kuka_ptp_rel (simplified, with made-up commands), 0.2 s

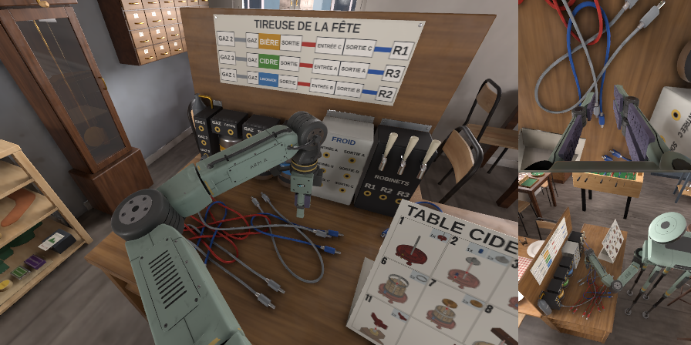R joints -66 88 75 110 -95 -101 40, 685 86 85, 3 -7 -100, 99 11 2, 30. Torso joints 603. Base. Camera 235 33 564, 72 30 -63, 38 -92 0

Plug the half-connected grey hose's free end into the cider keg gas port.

PTP_REL {A1 1.73, A2 -0.93, A3 0.96, A4 1.40, A5 0.55, A6 -0.02, A7 1.02}
